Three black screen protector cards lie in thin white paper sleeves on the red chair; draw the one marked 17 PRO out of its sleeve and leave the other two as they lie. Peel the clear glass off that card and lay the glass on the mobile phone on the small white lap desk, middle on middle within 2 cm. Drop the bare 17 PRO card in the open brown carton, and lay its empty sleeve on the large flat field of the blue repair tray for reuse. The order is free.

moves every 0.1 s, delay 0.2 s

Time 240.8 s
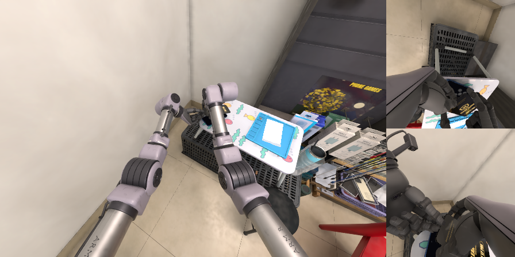C553 R520630379494600495474503596073t515503625i525592625m505590625r489541566l473538559e534605282 L513630377596500527500400500000t515458624i521448624m505448624r488457556l472459551e464596281 E497553

Rl500500501
Rt500499500
Rt500504500i500499500m500498500
Rt500507500i500495500m500495500
Rm500495500
Rt500501500i500495500m500499500
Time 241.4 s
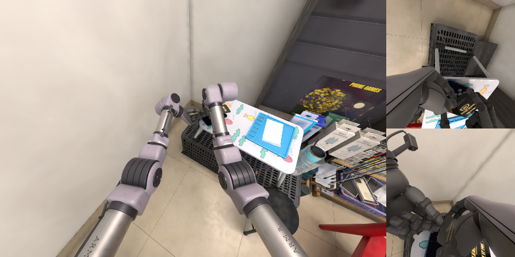C553 R520630379494600495474503596070t515505624i524590625m505590625r489540566l473538559e534605282 L513630377596500527500400500000t515458624i521447625m505448625r488457556l472459551e464596281 E497553

Rt500505501i500499500m500499500
Rt500509500i500498500m500497499r500500497l500500498
Rm500497500
Rt501508500i500496500m500497500r500500497l500500497
Rt501507500i500495500m500497500r500500497
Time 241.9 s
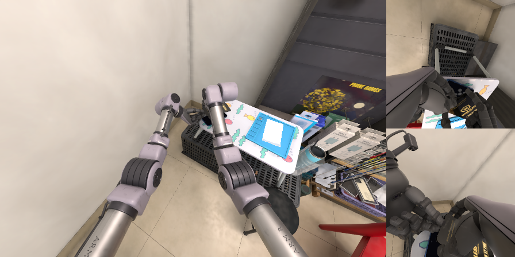C553 R520630379494600495474503596064t515509624i524588625m505586625r489540564l473538558e534605282 L513630377596500527500400500000t515458624i521447625m505448625r488457556l472459551e463596281 E497553

Rr500500497l500500498 Lm500510494
Rt501507500r500500497l500500498
hold
Rr500501498l500501498
B499499499
